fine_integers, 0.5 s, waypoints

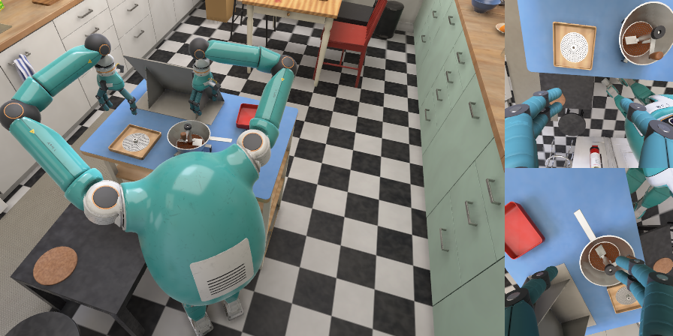R 393 -201 241, 1 0 -100, -45 90 -1, 85, tips 0 -55 146, 12 47 147, -12 47 147. L 449 101 292, 0 0 -100, -69 -72 0, 85, tips 0 55 146, 12 -47 147, -12 -47 147. Base. Camera -565 132 1031, 56 -33 -76, -47 -88 3
39330,-20147,24095,-7170,30532,-95,8463,0,-5491,14581,1152,4682,14675,-1152,4682,14676,44855,10123,29199,-29104,11757,39,8533,0,5519,14603,1151,-4725,14690,-1151,-4725,14690,0,0,0

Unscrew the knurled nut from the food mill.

34877,-24211,17123,-12977,28522,42,5300,0,-3864,14586,1152,3152,14683,-1151,3152,14683,43730,708,25036,-23672,20693,-16,5353,0,3864,14606,1151,-3228,14694,-1151,-3228,14694,-14,-5,1
